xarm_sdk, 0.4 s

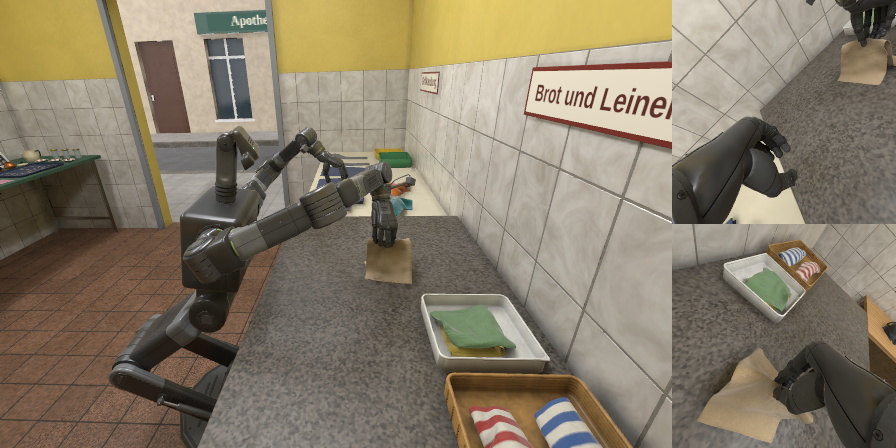R 566 -33 110, 4 12 -99, 4 -99 -12, 0, tips 15 35 124, 21 50 126, 5 50 125, -13 47 122, -27 49 109. L 409 359 193, 9 -2 -100, -97 24 -9, 27, tips 15 -26 124, 21 -68 125, 4 -67 125, -13 -68 122, -27 -70 109. Base. Camera 382 -972 604, 1 91 -41, 100 -3 -3
right.set_servo_cartesian([566.5, -33.0, 109.5, -173.0, -2.9, 2.2])
right.set_gripper_position(1)
right.move_thumb(14.7, 35.1, 124.3)
right.move_index(20.9, 50.1, 125.6)
right.move_middle(5.0, 50.3, 125.2)
right.move_ring(-13.1, 46.8, 121.9)
right.move_little(-27.1, 48.9, 109.3)
left.set_servo_cartesian([409.1, 359.0, 192.6, -174.6, 0.0, -104.0])
left.set_gripper_position(236)
left.move_thumb(15.0, -25.8, 124.1)
left.move_index(21.0, -67.6, 125.2)
left.move_middle(3.7, -67.1, 124.9)
left.move_ring(-12.8, -67.8, 122.0)
left.move_little(-27.3, -70.1, 109.0)
base.move(0.0, 0.0, 0.0)

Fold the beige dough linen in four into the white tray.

right.set_servo_cartesian([558.8, -62.3, 154.7, -172.3, -4.8, 8.8])
right.set_gripper_position(0)
right.move_thumb(19.7, 71.0, 106.5)
right.move_index(18.8, 29.1, 115.3)
right.move_middle(5.0, 40.2, 119.9)
right.move_ring(-13.0, 46.4, 121.7)
right.move_little(-27.0, 48.8, 109.3)
left.set_servo_cartesian([408.6, 358.9, 191.9, -174.6, 0.0, -104.0])
left.set_gripper_position(234)
left.move_thumb(15.0, -25.6, 123.8)
left.move_index(21.1, -68.2, 125.2)
left.move_middle(3.8, -67.0, 124.9)
left.move_ring(-12.8, -67.9, 122.0)
left.move_little(-27.8, -69.4, 109.5)
base.move(-0.1, 0.1, 0.0)
